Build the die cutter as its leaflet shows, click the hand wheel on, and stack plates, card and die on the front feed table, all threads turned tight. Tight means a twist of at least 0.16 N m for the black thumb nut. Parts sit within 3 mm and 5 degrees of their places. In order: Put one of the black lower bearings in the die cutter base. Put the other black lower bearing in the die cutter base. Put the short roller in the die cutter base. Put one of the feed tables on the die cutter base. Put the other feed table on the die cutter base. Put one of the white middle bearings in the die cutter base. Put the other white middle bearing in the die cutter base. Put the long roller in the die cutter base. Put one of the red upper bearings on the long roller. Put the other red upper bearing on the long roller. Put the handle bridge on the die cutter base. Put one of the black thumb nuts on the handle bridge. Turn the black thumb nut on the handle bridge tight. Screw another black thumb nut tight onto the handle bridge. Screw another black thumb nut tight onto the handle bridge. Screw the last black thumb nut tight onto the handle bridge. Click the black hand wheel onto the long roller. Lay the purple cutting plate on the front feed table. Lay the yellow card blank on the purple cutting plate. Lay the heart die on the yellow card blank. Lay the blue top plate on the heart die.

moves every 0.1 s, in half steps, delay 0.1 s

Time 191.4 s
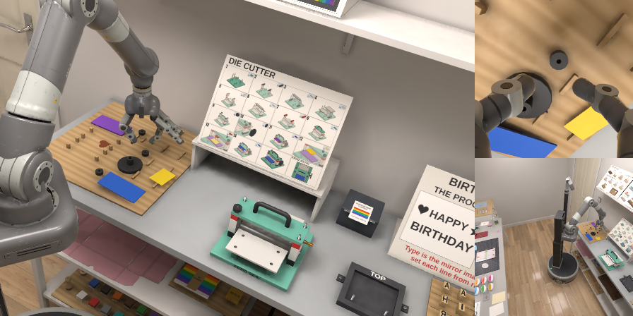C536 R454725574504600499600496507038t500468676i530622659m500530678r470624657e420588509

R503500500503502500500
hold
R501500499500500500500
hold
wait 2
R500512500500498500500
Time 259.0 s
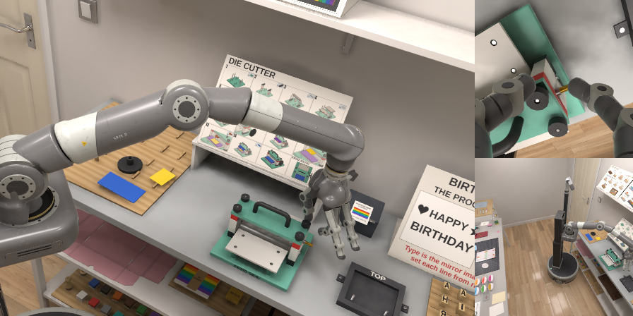C536 R586709478499600500554501416030t500472676i530619662m500525678r470625657e488623474

R454494531t500503500i500503497
R467500477t500499500i500503497
R456504462i500503497
R447500472i500503497m500492498
R492496459m500491498
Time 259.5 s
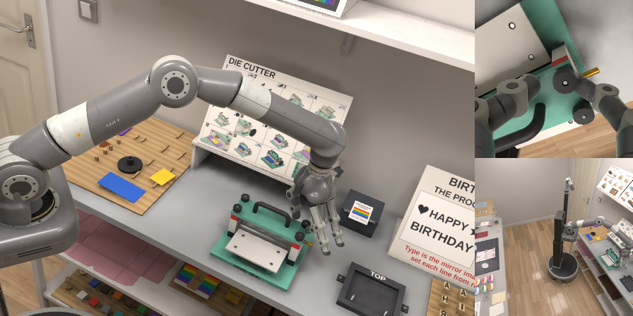C536 R574709478501600500554500416032t500473676i530616664m500529679r470625657e480609476

R542500438t500499500
R549504469i500506495m500499500
R532500522m500501500
R548502531t500507499m500502500
R553504520t500508498i500505496
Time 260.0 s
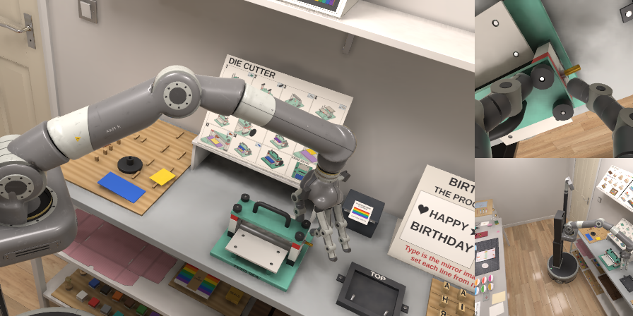C536 R584708476500600500555500416034t500467677i530618663m500524678r470625657e487620473

R505504538t500508498i500505496
R459498563t500508498i500505496
R454494531t500503499i500504496
R467498477t500499500
R456504462m500495499
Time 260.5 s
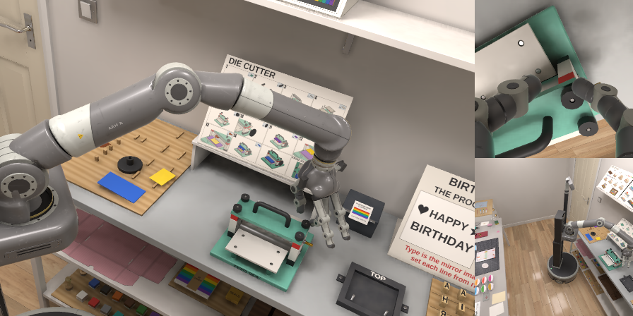C536 R581709482501600500555499417034t500475675i530623658m500532679r470625657e483615477

R448500473t500498501m500492499
R492496459m500491499
R539500438m500493499
R546504469m500499499
R535500522m500502500
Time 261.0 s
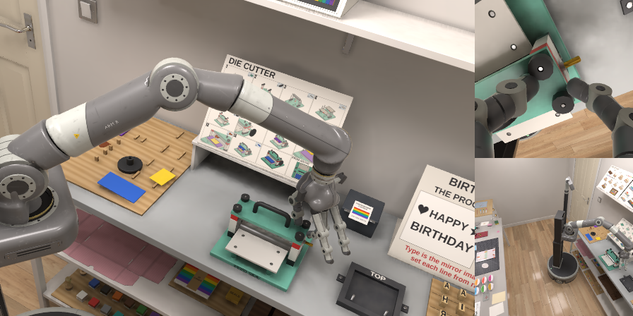C536 R579709471499600501554501416032t500468677i530625657m500523678r470625657e484614472

R549500532t500505499
R560504510t500507498
R536504490t500507498
R511500494t500508498
R500498500t500507498
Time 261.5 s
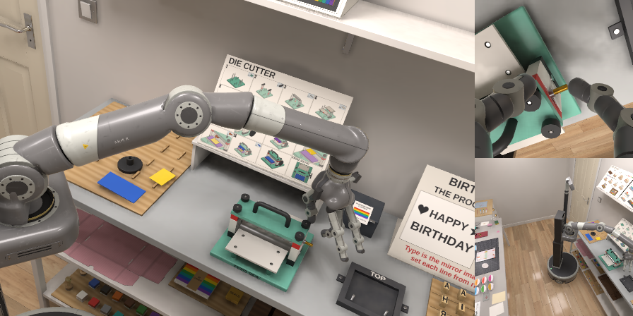C536 R589709475500600500554500416031t500471676i530625657m500525678r470625657e491627471

hold
R496500504t500504499
R470500535
R451500555
R457498531t500499500
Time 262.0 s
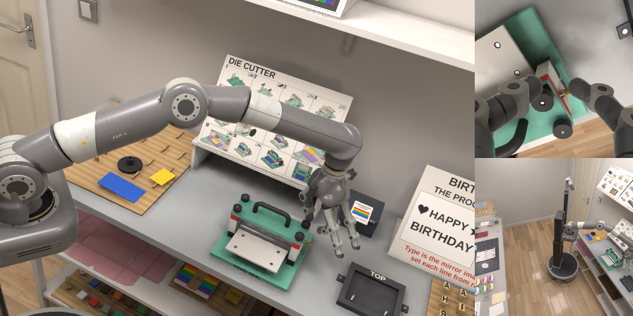C536 R583709481500600500554500416026t500476675i530625657m500525678r470625657e486620476

R478498491t500497501
R482502475t500496501
R471500481m500496499
R467498494m500496499
R476500494m500494498
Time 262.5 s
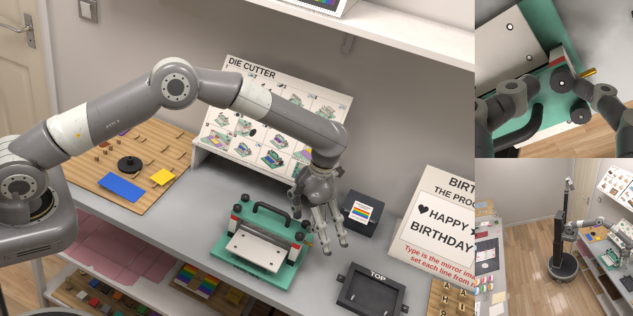C536 R576709478501600500554500416033t500473675i530625657m500529679r470625657e481611476

R506500470m500493498
R530500454
R530500476m500499500
R519500509m500502501
R520502522
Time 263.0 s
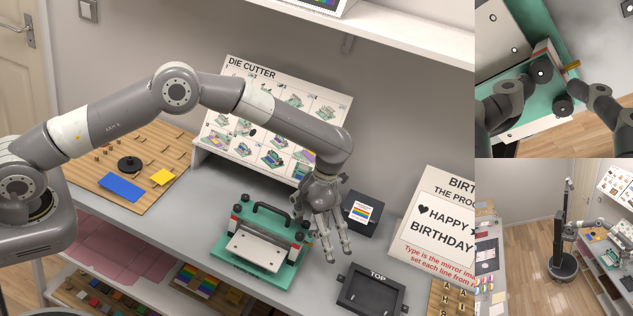C536 R580708474500600500554500416032t500469676i530625657m500524677r470625657e484615473

R529502519t500505499
R533500509
R524500506t500506499
R495502528t500507499
R472500545
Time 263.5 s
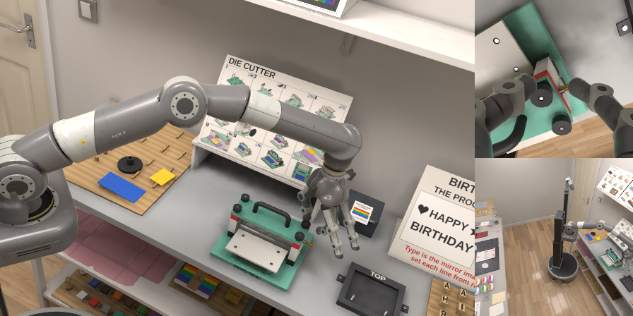C536 R584709480500600500554500416028t500473676i530625657m500525678r470625657e488621474

R471498525t500502500
R481498491t500499500
R481502477t500498500
R473500480m500496499
R469498492e479472511
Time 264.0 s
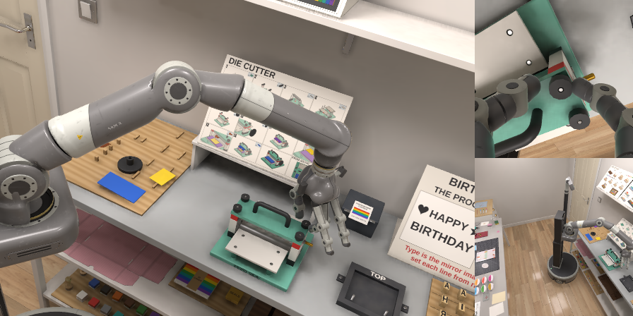C536 R578709478501600500554500416032t500473676i530625657m500529679r470625657e483613476

R476500494t500499500m500495498
R503500473m500494498
R528500455m500494498
R529500475m500499500
R519500509m500501501
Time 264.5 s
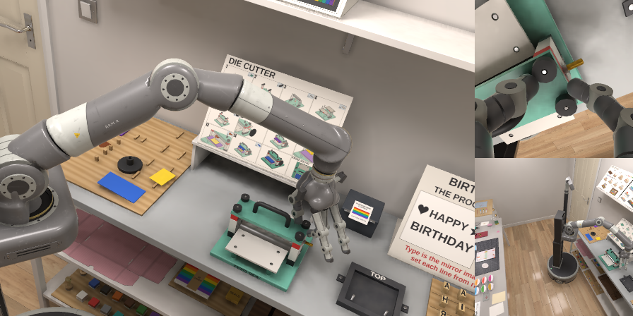C536 R579709472500600501554501416031t500469676i530625657m500523677r470625657e484614474

R522502521m500502501
R527502518t500505499
R531502508t500505499
R526500508t500506499
R497502530t500507499
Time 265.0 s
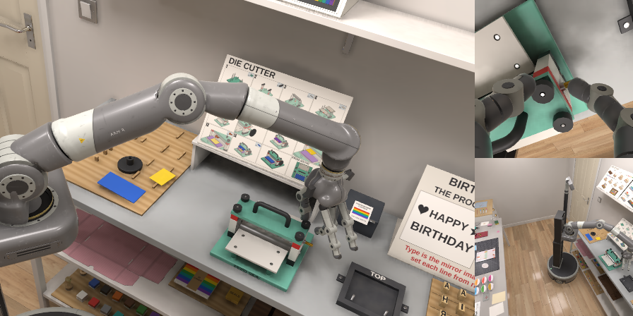C536 R586709477500600500554500416031t500470676i530625657m500525678r470625657e488623474

R472500545
R470496524t500501500
R480498489t500498500
R481502474
R473500480m500496499
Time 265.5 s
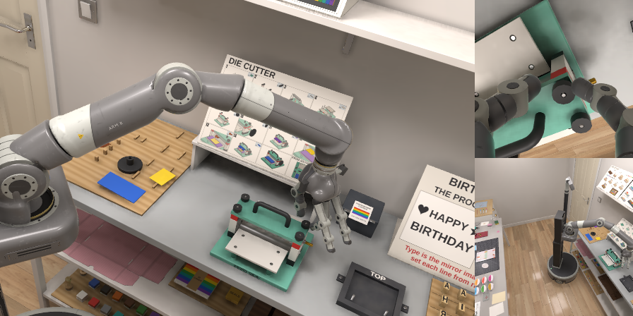C536 R580709479500600500554500416032t500473676i530625657m500529679r470625657e483615477

R470498494m500495499
R476500494
R503500470m500493498
R528500455
R530502476m500499500
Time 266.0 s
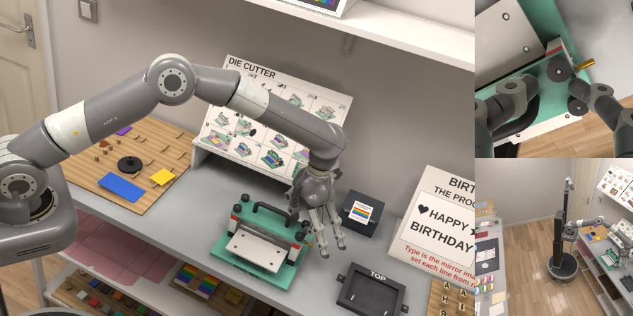C536 R578709473500600500554500416028t500472676i530625657m500524677r470625657e483613474

R519502509m500502501
R522500521
R526502522t500504499
R519502521t500505499
R505502521500490500500
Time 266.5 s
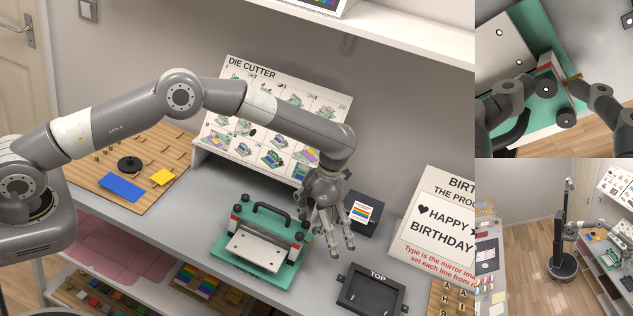C536 R583709478500600500555500417030t500472676i530625657m500525678r470625657e487620474

R489502509500452500500
R480502492501424499500t500505500m500495500
R486500489501448499500
R494500497500484500500t500499501m500495500
Rt500498500m500495500
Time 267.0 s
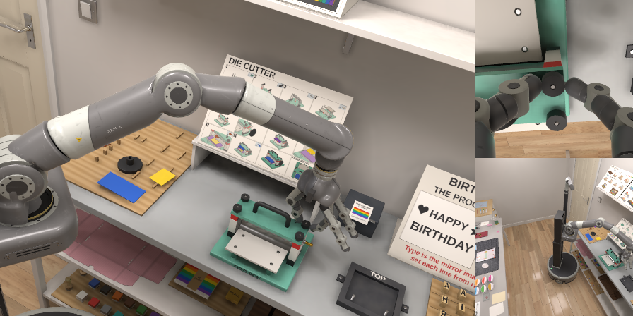C536 R580709477500600500583500444022t500476676i530625657m500521678r470625657e485615473

Rt500501500m500498500
Rt500512496i500496504m500483493r500496504
Rt500522491i500493506m500469484r500493506
Rt500527488i500493506m500461478r500493506
Ri500492506r500492506
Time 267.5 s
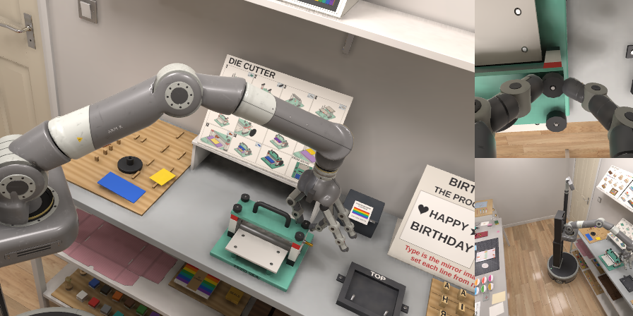C536 R581710477500600500583500444017t500478675i530618662m500518677r470618662e485616473

Ri500492506r500492506
Ri500492506r500492506
Ri500492505r500492505
Ri500492505r500492505
R500498500500502500500i500492505r500492505
